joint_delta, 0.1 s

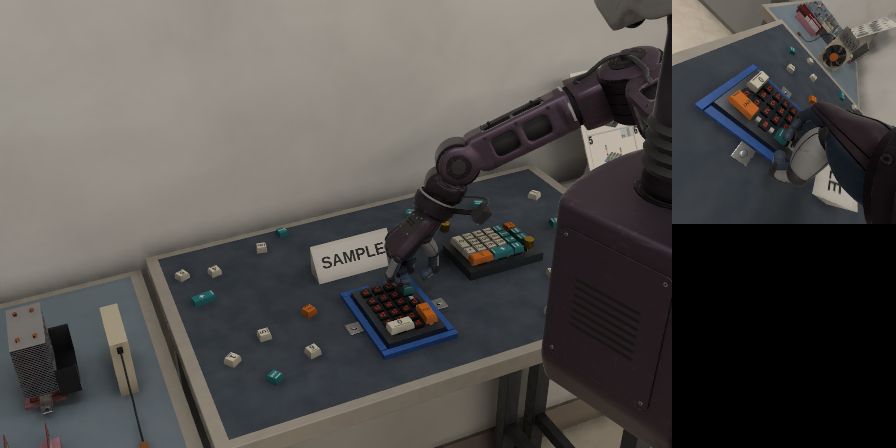R joints 91 41 -117 96 103 -37 -29, 485 -97 29, -3 -13 -99, 27 95 -13, 8, tips 14 23 90, 15 52 88, 5 36 62, -8 34 55, -18 33 50. Torso joints 649. Base. Camera -265 585 758, 69 -50 -52, -60 -80 -4

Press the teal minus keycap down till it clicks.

R498501498499499495498502t500500500i499505504m500500500r500500500l500500500 B500500500
